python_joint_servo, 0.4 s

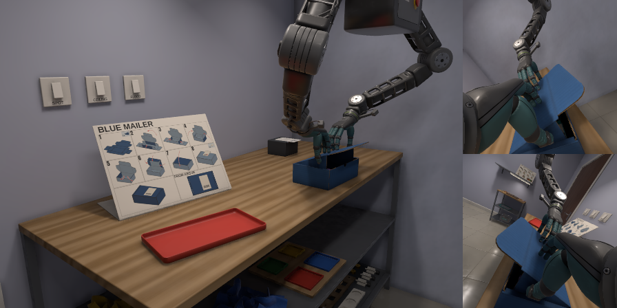R joints -35 36 -29 112 72 -39 -77, 132 -74 894, -8 30 -95, 22 94 27, 69, tips 16 6 124, 21 91 125, 4 90 125, -12 90 122. L joints -11 51 -56 111 82 -30 -73, 143 78 897, -12 -28 -95, -7 96 -27, 66, tips 16 -5 124, 21 -86 125, 4 -86 125, -12 -82 121. Torso joints 592. Base. Camera -392 1246 1194, 62 -75 -23, -77 -63 -2
right.servo_j([-0.613, 0.632, -0.512, 1.956, 1.257, -0.677, -1.343])
right.gripper.move(0.069)
right.move_thumb(0.016, 0.006, 0.124)
right.move_index(0.021, 0.091, 0.125)
right.move_middle(0.004, 0.090, 0.125)
right.move_ring(-0.012, 0.090, 0.122)
left.servo_j([-0.190, 0.888, -0.972, 1.936, 1.429, -0.522, -1.270])
left.gripper.move(0.066)
left.move_thumb(0.016, -0.005, 0.124)
left.move_index(0.021, -0.086, 0.125)
left.move_middle(0.004, -0.086, 0.125)
left.move_ring(-0.012, -0.082, 0.121)
torso.move(0.592)
base.move(0.000, 0.000, 0.000)

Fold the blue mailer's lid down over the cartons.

right.servo_j([-0.633, 0.531, -0.565, 2.018, 0.644, -0.758, -1.048])
right.move_thumb(0.015, 0.005, 0.124)
right.move_index(0.021, 0.087, 0.126)
left.servo_j([-0.230, 0.801, -0.984, 2.010, 0.715, -0.665, -0.814])
left.gripper.move(0.069)
left.move_thumb(0.014, -0.004, 0.124)
left.move_index(0.021, -0.089, 0.125)
left.move_middle(0.004, -0.089, 0.125)
left.move_ring(-0.012, -0.090, 0.121)
